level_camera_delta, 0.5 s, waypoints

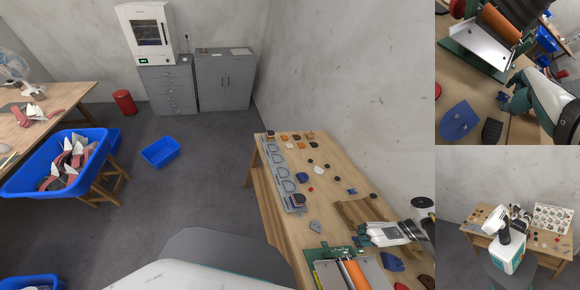R 578 690 88, 0 100 0, -100 0 -4, 23, tips 15 20 125, 15 74 125, 6 44 74, -10 40 66, -21 39 60. Base. Camera 727, 0 75 66, 100 1 0

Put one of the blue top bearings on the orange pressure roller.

R500518500500500500501t500500500i500500500m500500500r500500499l500500500 B501500501
